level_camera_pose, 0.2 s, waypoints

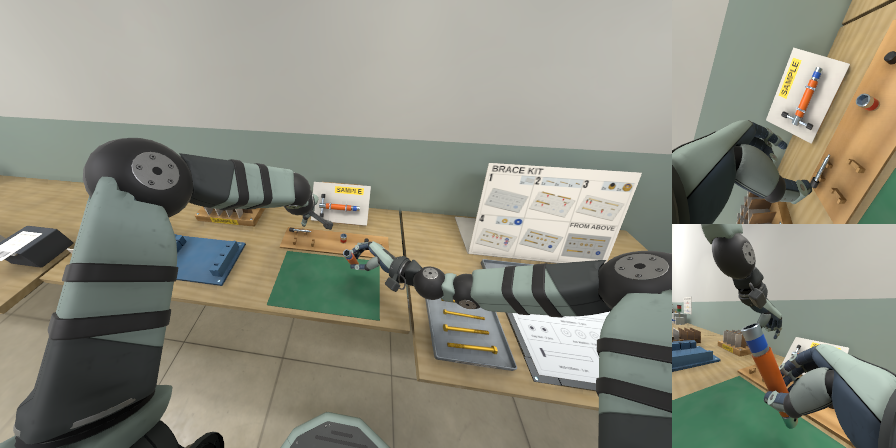R 47 493 370, -79 60 12, -13 -36 92, 16, tips 13 25 105, 18 52 105, 3 54 105, -10 52 102. L -89 468 522, -24 95 19, -26 12 -96, 33, tips 13 -9 105, 13 -72 106, 5 -37 63, -8 -34 56. Base. Camera 610, 0 69 72, 100 0 0
R512623342421560512487464592016t500500500i500500500m500500500r500500500 L478617381476595519474512404033t500500500i500500500m500500500r500500500 B500500500

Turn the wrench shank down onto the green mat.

R511623343427568508473461588001t502520493i499488495m501494498r499499499 L474622385470594519484514402020t500490500i500511500 B500501499
